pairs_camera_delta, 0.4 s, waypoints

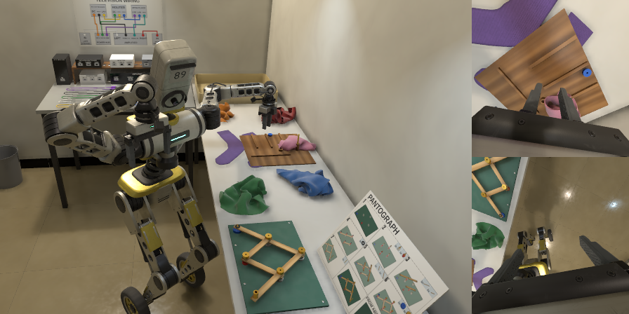R -250 -2 1118, -5 86 51, -70 33 -63, 110. L 163 -167 2028, -4 86 50, 59 -39 71, 33. Base. Camera 999, 5 -86 -51

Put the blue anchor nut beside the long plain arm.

R: position x=+0 y=+0 z=+0 | L: position x=-8 y=-44 z=+87 rotation rx=+1.9 ry=-24.2 rz=-13.9 | base forward=+0 left=+0 turn_left=+0.0
